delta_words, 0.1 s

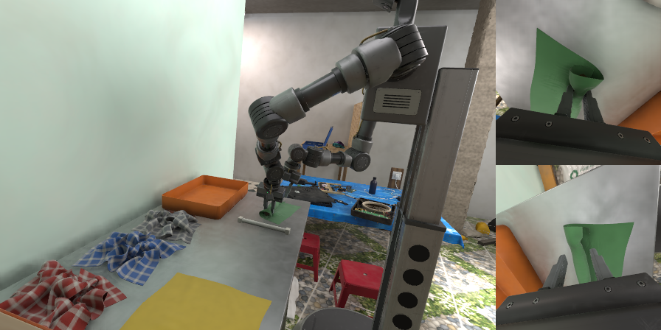R 190 389 1210, -23 97 8, 91 24 -33, 44. L 126 429 1083, 3 95 32, -94 -9 34, 19. Base. Camera 452, 2 21 98, 100 -8 0

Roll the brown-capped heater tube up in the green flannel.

R left 5 away 2 tipnear 3 tipright 9 open 3 L right 0 tipaway 3 tipleft 8 close 3 B500500500
